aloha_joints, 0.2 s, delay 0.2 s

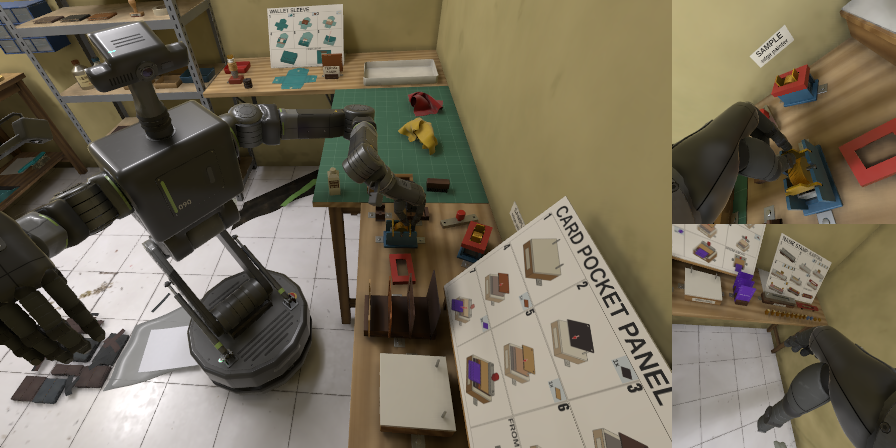R joints 122 54 -58 97 -95 112 -140, 455 -300 375, 0 0 -100, 100 0 0, 96, tips 15 -12 123, 21 106 124, 4 106 125, -13 107 122, -28 104 102. L joints 81 57 -67 111 41 -102 86, 540 340 75, 8 7 -99, -72 -68 -10, 0, tips 15 -38 124, 16 -54 126, 7 -45 62, -11 -43 56, -22 -42 51. Torso joints 197. Base. Camera 854 -226 710, -51 49 -71, 73 67 -7
[1.415, 0.991, -1.161, 1.939, 0.708, -1.780, 1.499, 0.00, 0.015, -0.038, 0.124, 0.016, -0.054, 0.126, 0.007, -0.045, 0.062, -0.011, -0.043, 0.056, -0.022, -0.042, 0.051, 2.132, 0.944, -1.008, 1.692, -1.662, 1.962, -2.448, 1.00, 0.015, -0.012, 0.123, 0.021, 0.106, 0.124, 0.004, 0.106, 0.125, -0.013, 0.107, 0.122, -0.028, 0.104, 0.102, 0.197, 0.000, 0.000, 0.000]

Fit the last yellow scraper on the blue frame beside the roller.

[1.430, 0.990, -1.152, 1.938, 0.720, -1.794, 1.487, 0.06, 0.015, -0.033, 0.124, 0.015, -0.061, 0.126, 0.007, -0.044, 0.070, -0.011, -0.042, 0.060, -0.022, -0.041, 0.055, 2.132, 0.944, -1.008, 1.693, -1.662, 1.962, -2.448, 1.00, 0.015, -0.012, 0.123, 0.021, 0.106, 0.124, 0.004, 0.106, 0.125, -0.013, 0.107, 0.122, -0.028, 0.104, 0.102, 0.197, 0.000, 0.000, 0.000]
